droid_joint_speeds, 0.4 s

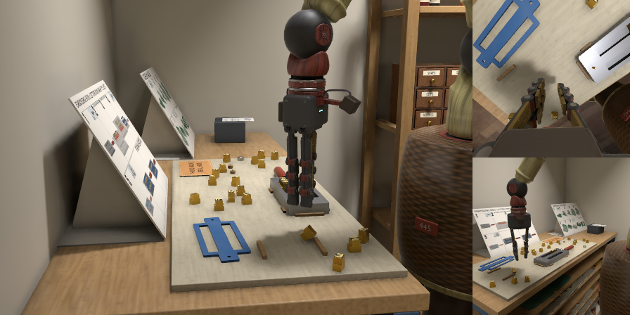R joints -1 11 35 99 -1 36 61, 541 4 928, 0 -1 -100, -86 -50 1, 26. Torso joints 240. Base. Camera 1088 714 1197, -48 -85 -22, -87 50 -1

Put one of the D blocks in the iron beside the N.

[-0.16, 0.09, -0.01, -0.09, -0.01, 0.01, -0.04, 0.80, 0.000, 0.000, 0.000, 0.000]
